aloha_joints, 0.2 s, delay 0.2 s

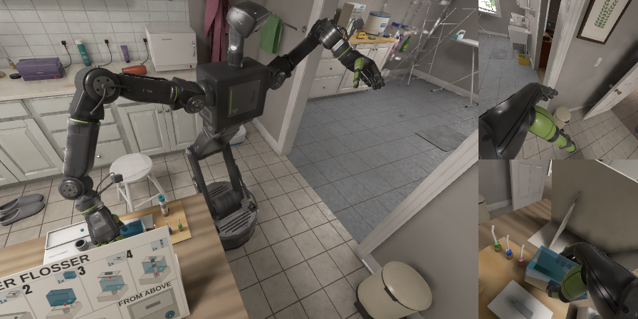R joints -12 117 -60 85 -139 -39 -99, 290 -611 80, 3 25 -97, 99 -10 0, 50, tips 16 15 124, 20 79 125, 4 80 125, -13 80 122, -27 90 109. L joints -3 123 41 127 80 -80 145, 441 297 477, 73 -28 -62, -33 -94 3, 96, tips 15 12 123, 21 -106 124, 4 -106 125, -13 -107 122, -28 -104 102. Torso joints 460. Base. Camera 753 -555 781, -55 48 -69, 59 80 8
[-0.059, 2.145, 0.719, 2.209, 1.403, -1.404, 2.522, 1.00, 0.015, 0.012, 0.123, 0.021, -0.106, 0.124, 0.004, -0.106, 0.125, -0.013, -0.107, 0.122, -0.028, -0.104, 0.102, -0.208, 2.048, -1.040, 1.490, -2.428, -0.680, -1.728, 0.52, 0.016, 0.015, 0.124, 0.020, 0.079, 0.125, 0.004, 0.080, 0.125, -0.013, 0.080, 0.122, -0.027, 0.090, 0.109, 0.460, 0.000, 0.000, 0.000]

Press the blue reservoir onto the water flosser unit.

[-0.058, 2.142, 0.718, 2.209, 1.403, -1.404, 2.521, 1.00, 0.015, 0.012, 0.123, 0.021, -0.106, 0.124, 0.004, -0.106, 0.125, -0.013, -0.107, 0.122, -0.028, -0.104, 0.102, -0.130, 2.153, -1.110, 1.602, -2.326, -0.603, -1.694, 0.36, 0.019, 0.060, 0.109, 0.020, 0.053, 0.119, 0.005, 0.065, 0.122, -0.012, 0.072, 0.121, -0.027, 0.085, 0.109, 0.460, 0.000, 0.000, 0.000]
